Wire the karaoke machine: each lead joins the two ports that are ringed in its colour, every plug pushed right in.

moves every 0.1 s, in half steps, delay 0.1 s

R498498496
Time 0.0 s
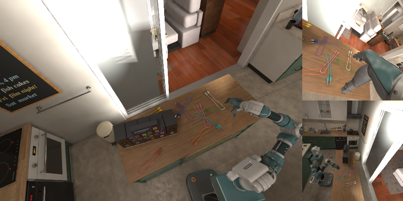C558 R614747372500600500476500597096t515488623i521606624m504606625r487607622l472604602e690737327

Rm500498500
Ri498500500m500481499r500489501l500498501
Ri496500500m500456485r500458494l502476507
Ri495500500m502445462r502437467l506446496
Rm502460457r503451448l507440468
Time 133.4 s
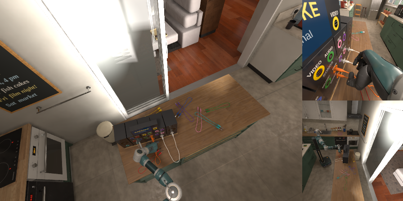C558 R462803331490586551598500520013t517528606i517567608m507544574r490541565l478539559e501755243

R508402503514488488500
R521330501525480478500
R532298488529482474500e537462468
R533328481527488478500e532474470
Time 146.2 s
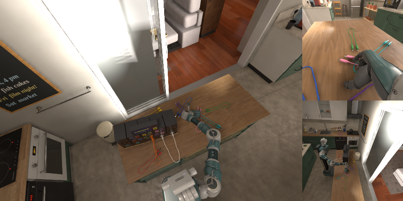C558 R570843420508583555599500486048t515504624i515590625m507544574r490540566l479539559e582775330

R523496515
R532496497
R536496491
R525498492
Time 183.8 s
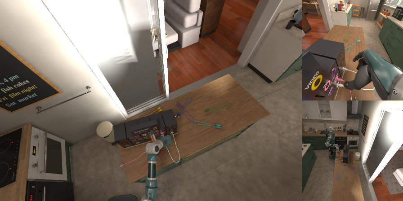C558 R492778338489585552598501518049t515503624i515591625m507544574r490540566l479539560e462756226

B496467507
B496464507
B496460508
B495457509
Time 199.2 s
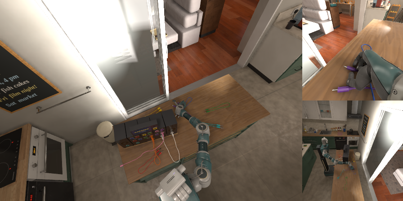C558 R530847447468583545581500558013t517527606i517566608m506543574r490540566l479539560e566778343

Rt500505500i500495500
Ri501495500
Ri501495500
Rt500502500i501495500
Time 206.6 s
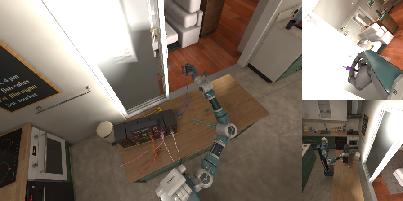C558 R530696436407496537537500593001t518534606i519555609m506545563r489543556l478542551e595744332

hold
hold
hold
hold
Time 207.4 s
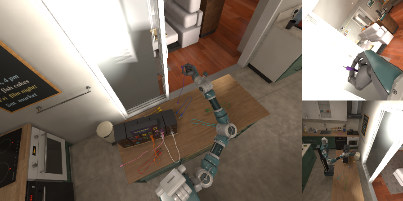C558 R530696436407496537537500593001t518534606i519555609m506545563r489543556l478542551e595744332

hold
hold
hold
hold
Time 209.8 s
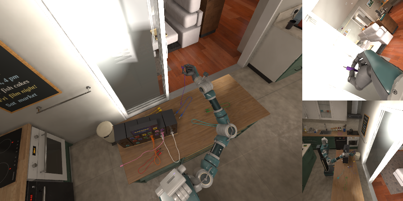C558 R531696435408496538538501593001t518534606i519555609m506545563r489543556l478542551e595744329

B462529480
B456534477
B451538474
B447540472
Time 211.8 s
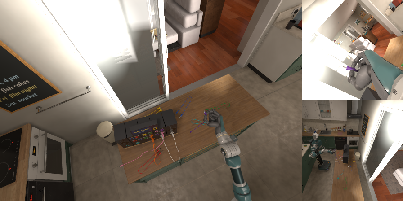C558 R553696343420496560560501580001t518534606i519555609m506545563r489543556l478542551e588744224

R489494501
R490500512500502500500
R484498517
R479492517500504500500
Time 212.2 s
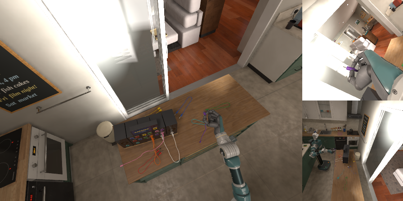C558 R551695342420496560561500580001t518534606i519555609m506545563r489543556l478542551e586743225

R473490518500506500500
R471488522500506500500
R470488524500506500500
R471490526500506500500
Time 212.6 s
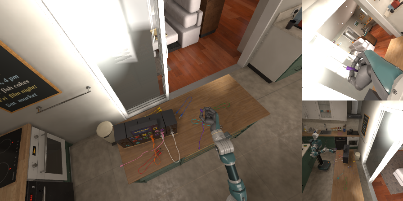C558 R547694347422496563563500578001t518534606i519555609m506545563r489543556l478542551e582741229

R470492524502506499500
R468490525502506499500
R470490524500506500500
R467488523500506500500
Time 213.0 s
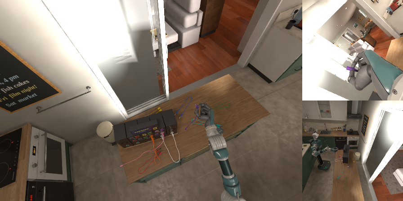C558 R542692354425496566566500575001t518534606i519555609m506545563r489543556l478542551e576738234

R471490522500506500500
R471490519500506500500
R476492514500506500500
R479494511500506500500
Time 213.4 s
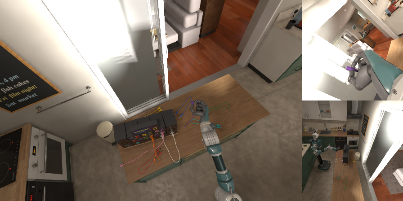C558 R536691359428496569569500573001t518534606i519555609m506545563r489543556l478542551e569736238

R486496507
R488496504
R493498499
R494498496
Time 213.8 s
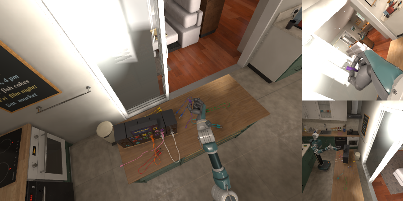C558 R533690362429496571571500571001t518534606i519555609m506545563r489543556l478542551e565734240

hold
hold
hold
hold
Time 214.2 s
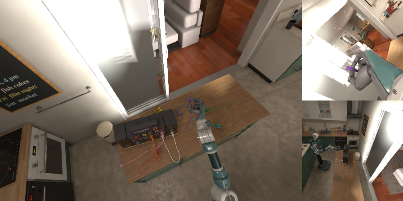C558 R533690362429496571571500571001t518534606i519555609m506545563r489543556l478542551e565734240

R499498494
hold
hold
hold
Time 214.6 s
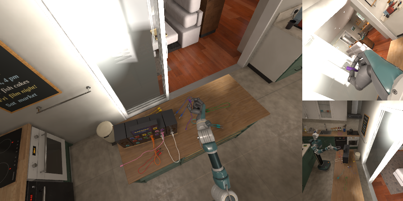C558 R533690362429496571571500571001t518534606i519555609m506545563r489543556l478542551e565734240

hold
hold
hold
hold
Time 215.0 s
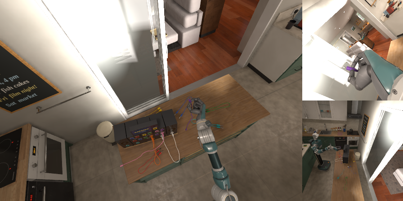C558 R533690362429496571571500571001t518534606i519555609m506545563r489543556l478542551e565734240

hold
R496510496
R496526496
R495552498500502500500
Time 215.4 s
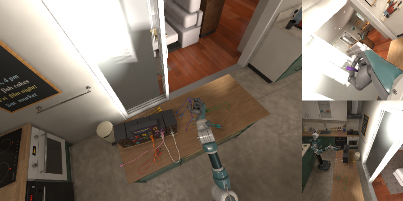C558 R533690362429496571571500571001t518534606i519555609m506545563r489543556l478542551e565734240

R496570497
R493590495497502499500
R493598486495502498500
R489594470492500493500
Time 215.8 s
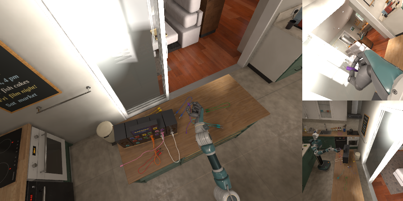C558 R533704362430496572572501570001t518534606i519555609m506545563r489543556l478542551e570742239

R487584453488500490500
R486572433484500486500t502508496
R485566420481500480500t502510496i501490494e551508454
R483562412480500479500t502511495i502489493e549500451
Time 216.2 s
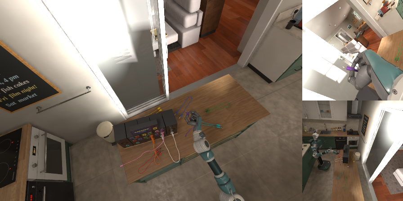C558 R531723354431506572572502569001t518534606i519555609m506545563r489543556l478542551e580750233

R479562414478500479500t502513493i502488492
R472566422477502480500t502514492i503487491
R462570434475506481500t502516491i503485490
R450576449475512481500
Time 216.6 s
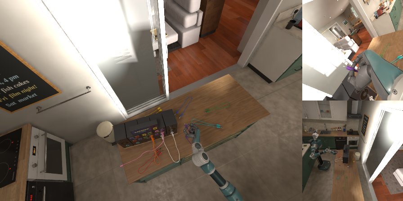C558 R528737337434526571573502568001t518535606i519555609m506545563r489543556l478542551e588751224

R439580459474516484500
R432582467475518486500
R431582470475518486500
R431582470475518486500e446498552
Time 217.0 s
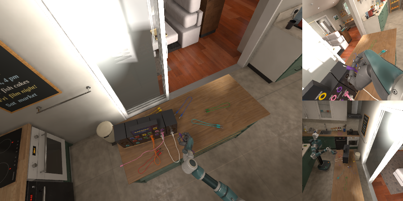C558 R517754328446545571581504559001t518535606i519555609m506545563r489543556l478542551e584752228

R431582470475520486500e438496554
R430582472475520486500
R430582477475520486500t501513493i502487491
R433580487478518487500t502514492i503486490
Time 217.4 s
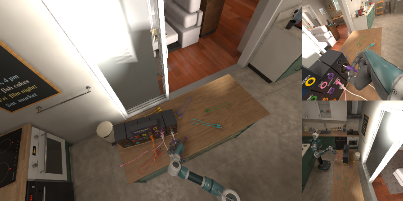C558 R504772322461562568588505547001t518535606i519555609m506545563r489543556l478542551e572752239

R435584499479516488500t501510495i502489493
R437584516481516489500t501507497i502492496
R438584529484514490500r500501500
R438584538484514490500
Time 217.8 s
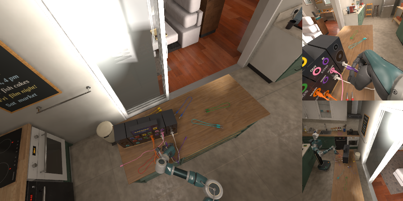C558 R492789322474575561594504535001t518535606i519555609m506545563r489543556l478542551e554755249

R440582541484512490500t501509496i501491494
R446570543487510491500t501511495i500489493
R454558543490508494500t501512494i500488492
R467538541494506496500t502514492i499487491
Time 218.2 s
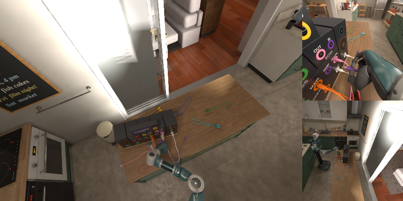C558 R480807331485583554597500526001t518534607i523555609m506545563r490543556l478542551e532762254

R476522537496504497500t504516490i497487490
R487506527i499485490
R492500515i503486490
R499496507t502512493i502489493
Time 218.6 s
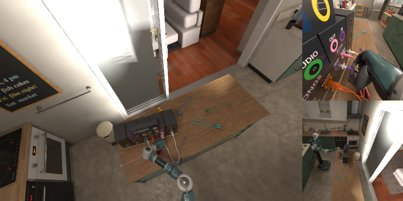C558 R475813339489585551597499523001t518534607i519555609m506545563r490543556l478542551e519764255

R498498501t501507496i501493496
hold
Rt501508496i499492495
Ri501493495
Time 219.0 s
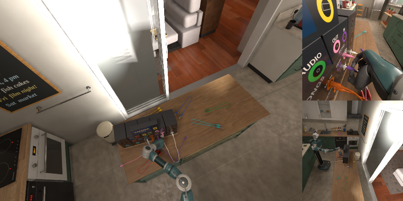C558 R475813340488585552597499523001t518534607i519555609m506545563r490543556l478542551e517764255

hold
R499498498
R500498500
hold
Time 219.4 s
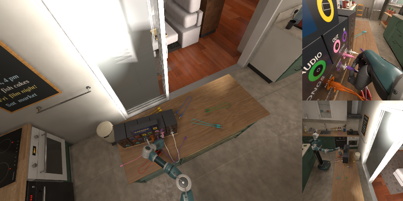C558 R475813340488585552597499523001t518534607i519555609m506545563r490543556l478542551e517764255

hold
hold
R498500496495496498500
R498504496487494497500
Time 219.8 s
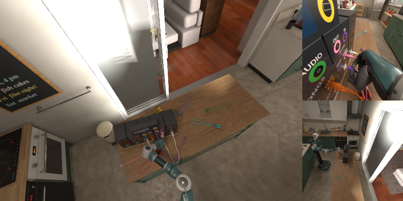C558 R475813340488585552597499523001t518534607i519555609m506545563r490543556l478542551e517764255

R498504496486492498500
R496504497487492497500
R499502498492494497500
R498500496
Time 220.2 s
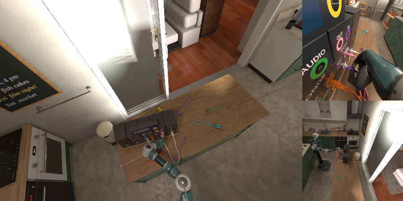C558 R474814340487589544596500528001t518534607i519555609m506545563r490543556l478542551e516764255

hold
hold
hold
R498498501500498500500
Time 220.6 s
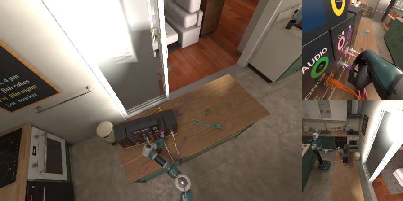C558 R474814340487590542596500529001t518534607i519555609m506545563r490543556l478542551e516764255

R499496503499498498500
R497496504499496498500
R496496502
R496496502500498500500
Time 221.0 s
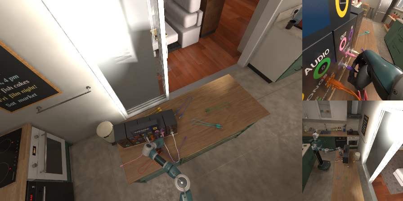C558 R474814341487590541595499531001t518534607i519555609m506545563r490543556l478542551e515763255

R497496504
R496498504
R496498504
R497498504
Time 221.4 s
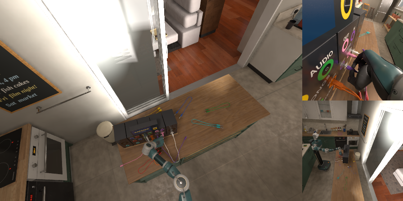C558 R474814342487590541595499532001t518534607i519555609m506545563r490543556l478542551e514763254

R497498504
R497496504
R497494504
R497494504503500501500
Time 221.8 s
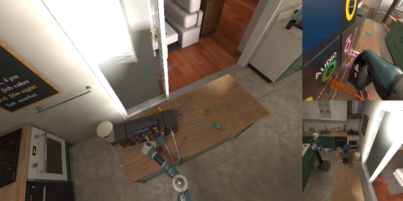C558 R473813344487590541595499532001t518534607i519555609m506545563r490543556l478542551e512763254

R497494504t501509495i502491495
Rt501511494i502489494
Rt501512493i502488493
Rt502514493i503487492
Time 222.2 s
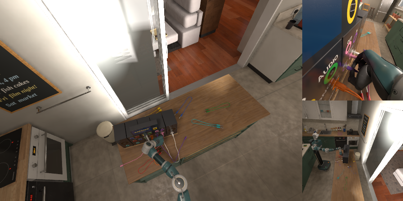C558 R473813345487590542595500532001t517534606i518556609m506545563r490543556l478542551e511763254

Rt502515491i502485490
hold
R498498496t503513493i503486492
Ri502486491
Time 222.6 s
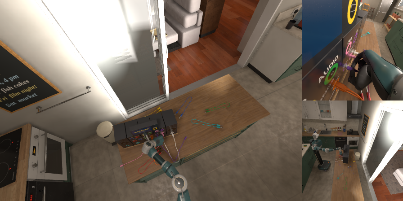C558 R473813345487590542595499531001t517535606i519556609m506545563r490543556l478542551e511763254

Rt502512494i502488492
Rt502508496i502491495
Rt502507496i502492495
hold
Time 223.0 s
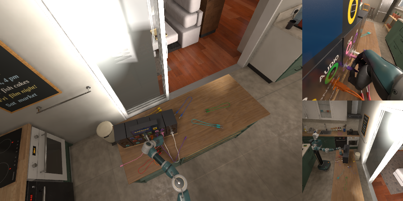C558 R473813345487590542595499531001t517535606i519556609m506545563r490543556l478542551e511763254

R496498497503500501500t502512494i502487492m500499501
R496496497504500500500t502518489i503482487
R495494498504500500500t503521487i504480485
R495494498505500502500t504523485i505478482
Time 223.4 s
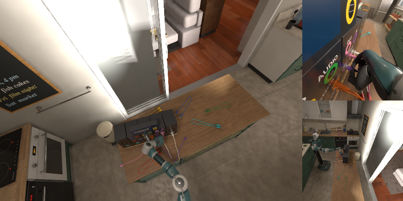C558 R473813345487589543595499531000t517535606i519556609m506544563r490543556l478542551e512763254

R494494501t505525483i506476480m500501499
R495496503503500501500
R493496504502502499500
R492498506
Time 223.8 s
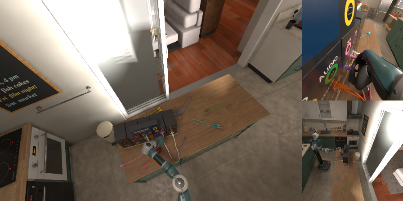C558 R473812345486588545595499531000t517535607i518556609m506545563r490543556l478542551e511763254

R493498508500502500500
R491498509500502500500
R492498511
R493496508502502499500
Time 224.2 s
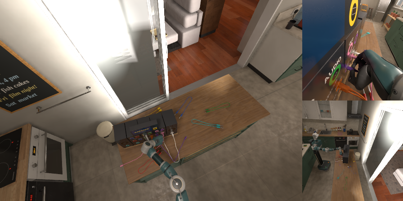C558 R472812347487588545596499529000t516535607i518556609m506545562r490543556l478542551e508763253

R495496507503502501500
hold
hold
R496496502t503518489i504482487
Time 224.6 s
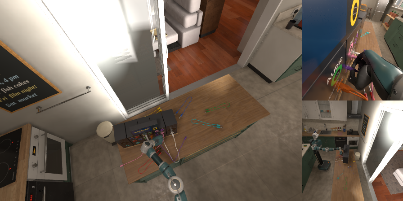C558 R472812347488588546596499527000t516535607i518556609m506545562r490543556l478542551e505764253

R497498499t501506497i501494497
R496498497t500499500i500501500
Rt500498500
R497494495t501497500i500502500
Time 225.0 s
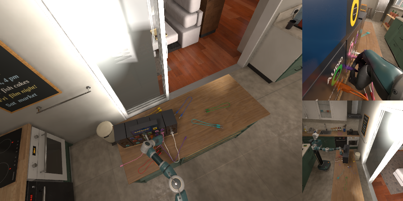C558 R472812347488588546596499528001t516535606i518557610m506545562r490543556l478542551e506763253

R499488489t500497500i499502500
R503476479t500494500i499507499m500499502r500499502l500499501
R506466468t500493500i499509498m500498506r500498503l500499504
R513460451t501496500m500498507r500498507l500499503
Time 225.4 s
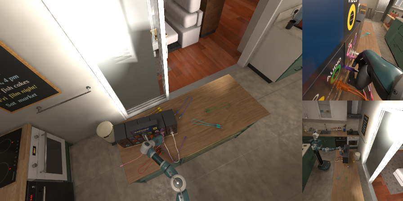C558 R472809345488588546596499528009t516530606i518562609m506545564r490543557l478541552e509762254

R515460441i500503499m500499507r500500504l501499505
R512468449m500500506r500500502l501500503
R507480465r500500502l500500503
R502490481l500500502
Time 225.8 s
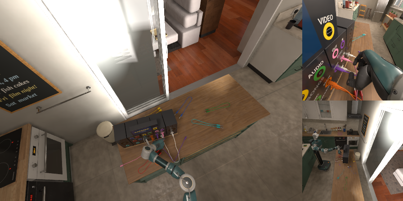C558 R475802335488588547596499528013t517527606i517567608m506543573r490542562l478540557e522758255

Rr500500502
Rr500500502
Rl501500501
Rr500499501
R505492497500502500500r500499501l501499501
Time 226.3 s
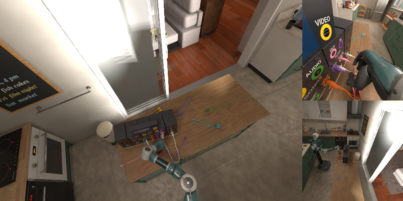C558 R475801334488588546596499528013t517527606i517567608m506543574r490541565l478540559e524757255

R516482496500504500500
R535468498502506499500
R552460501503508501500
R569462503504512500500
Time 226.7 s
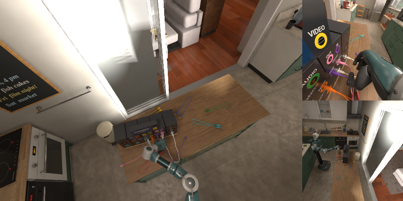C558 R480797334489588547597499525013t517527606i517567608m506543574r490540566l479539560e526756255

R581472504504516500500
R588496505504516500500
R592518505503516501500e555522493
R595542506503516501500e555534488
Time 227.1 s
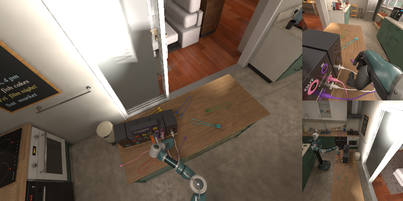C558 R498794335494586550599499515013t517527606i517567608m506543574r490540566l479539560e537753254

R594556504504516500500e548536489
R588568505504516500500e541532488
R581572504504516500500e534532487
R571580503504514500500e524538490
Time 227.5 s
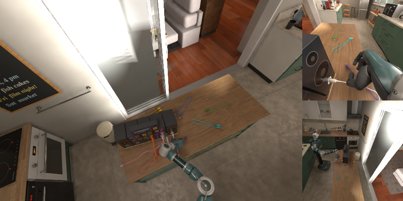C558 R517806337499585553600499503013t517527606i517567608m506543574r490540566l479539560e548760251

R562584503503510501500e521546487
R555590502503510501500e511546490
R547590501503508501500
R540584500502508499500
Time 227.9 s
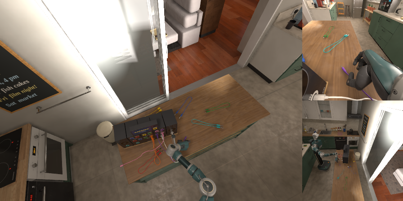C558 R530824338503584555600500495013t517527606i517567608m506543574r490540566l479539560e552768249

R533572499502506499500
R524554499502504499500
R514534497
R505514497
